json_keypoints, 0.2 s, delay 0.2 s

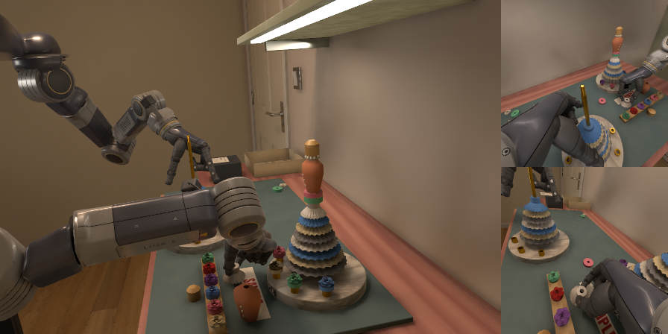R 481 -200 879, -31 29 -91, 68 74 1, 7, tips 15 32 124, 16 63 125, 6 45 63, -10 43 56, -22 42 51. L 424 18 999, -9 -49 -87, -98 17 0, 70, tips 15 12 123, 15 -101 125, 7 -43 74, -10 -40 65, -21 -39 59. Base. Camera 422 -805 1245, 16 95 -27, 98 -19 -7
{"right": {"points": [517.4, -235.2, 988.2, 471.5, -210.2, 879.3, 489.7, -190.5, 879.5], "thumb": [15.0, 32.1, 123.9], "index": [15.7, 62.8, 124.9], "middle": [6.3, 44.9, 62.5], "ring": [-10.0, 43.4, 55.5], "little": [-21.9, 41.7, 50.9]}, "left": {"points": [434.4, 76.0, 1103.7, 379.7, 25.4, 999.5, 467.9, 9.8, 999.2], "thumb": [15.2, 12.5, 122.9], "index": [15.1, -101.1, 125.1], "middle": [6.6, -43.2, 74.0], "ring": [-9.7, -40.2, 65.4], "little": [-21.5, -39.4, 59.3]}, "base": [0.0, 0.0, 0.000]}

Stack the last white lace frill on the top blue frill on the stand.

{"right": {"points": [513.7, -219.1, 1038.9, 470.9, -190.5, 930.1, 484.9, -176.3, 930.1], "thumb": [16.0, 42.0, 120.8], "index": [17.1, 52.5, 121.9], "middle": [6.3, 45.0, 62.4], "ring": [-10.2, 43.7, 55.3], "little": [-21.4, 41.2, 51.4]}, "left": {"points": [439.8, 100.3, 1134.5, 399.6, 45.3, 1030.3, 465.8, 37.7, 1030.1], "thumb": [15.3, -6.0, 120.3], "index": [15.1, -90.9, 125.3], "middle": [6.6, -43.2, 74.1], "ring": [-9.7, -40.3, 66.3], "little": [-21.3, -39.4, 58.8]}}
